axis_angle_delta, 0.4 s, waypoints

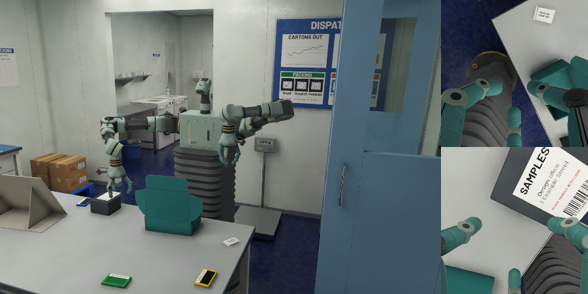R 470 -327 923, 0 0 -100, -100 7 0, 91, tips 0 -53 147, 46 26 146, -46 27 146. L 393 262 1135, 0 0 -100, 100 9 0, 37, tips 0 27 147, 22 -13 147, -23 -14 147. Base. Camera 1834 709 1619, -91 -31 -26, -32 95 1

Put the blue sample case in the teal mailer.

right position: -1.3 -16.8 -0.6; rotation: -0.01 -0.02 1.00 10.5; gripper: 9.0; thumb: 0.0 -0.1 0.0; index: 0.0 0.0 0.0; middle: 0.0 0.0 0.0
left position: 0.0 0.0 0.0; gripper: 3.6; thumb: 0.0 0.0 0.0; index: 0.0 0.0 0.0; middle: 0.0 0.0 0.0
base: 0.0 0.0 0.0
